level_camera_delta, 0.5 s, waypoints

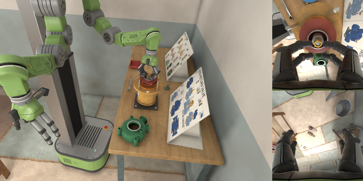R -328 532 419, 0 100 0, 92 0 -39, 126, tips 18 -74 147, 18 74 147, -18 74 147, -18 -74 147. L 103 620 918, -2 100 -6, 91 0 -42, 25, tips 19 21 130, 18 -21 131, -18 -19 130, -18 19 130. Base. Camera 836, 3 62 78, 100 -5 0

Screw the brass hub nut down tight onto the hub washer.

R500500500i500500500m500500500r500500500 L519500504500367500499t500500500i500500500m500500500r500501500 B500500500
